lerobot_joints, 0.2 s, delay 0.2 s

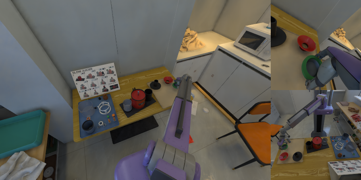R joints 47 75 269 18 -41 -30, 653 -566 804, 0 0 -100, 89 -45 0, 78, tips 16 2 122, 24 96 122, 6 94 123, -8 28 67, -17 30 58. Torso joints 694. Base. Head -20 49. Camera 29 142 1672, 62 -23 -75, -35 -94 0
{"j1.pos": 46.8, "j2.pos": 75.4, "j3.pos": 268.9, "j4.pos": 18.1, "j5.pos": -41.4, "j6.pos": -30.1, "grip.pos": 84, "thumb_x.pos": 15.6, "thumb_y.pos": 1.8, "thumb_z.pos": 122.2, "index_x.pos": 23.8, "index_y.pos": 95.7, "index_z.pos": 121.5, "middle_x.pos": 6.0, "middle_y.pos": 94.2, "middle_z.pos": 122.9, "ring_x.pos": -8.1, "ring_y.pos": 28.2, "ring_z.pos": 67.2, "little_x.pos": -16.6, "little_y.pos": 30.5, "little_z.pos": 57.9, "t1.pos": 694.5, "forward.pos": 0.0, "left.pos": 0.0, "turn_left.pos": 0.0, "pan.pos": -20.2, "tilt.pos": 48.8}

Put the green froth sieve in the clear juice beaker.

{"j1.pos": 44.3, "j2.pos": 79.9, "j3.pos": 203.5, "j4.pos": 24.2, "j5.pos": -49.4, "j6.pos": -41.5, "grip.pos": 68, "thumb_x.pos": 16.6, "thumb_y.pos": 28.8, "thumb_z.pos": 120.0, "index_x.pos": 22.7, "index_y.pos": 85.8, "index_z.pos": 123.5, "middle_x.pos": 6.5, "middle_y.pos": 79.1, "middle_z.pos": 121.9, "ring_x.pos": -8.1, "ring_y.pos": 28.4, "ring_z.pos": 63.1, "little_x.pos": -16.7, "little_y.pos": 30.8, "little_z.pos": 56.3, "t1.pos": 694.5, "forward.pos": 0.1, "left.pos": 0.1, "turn_left.pos": 0.0, "pan.pos": -20.2, "tilt.pos": 48.8}
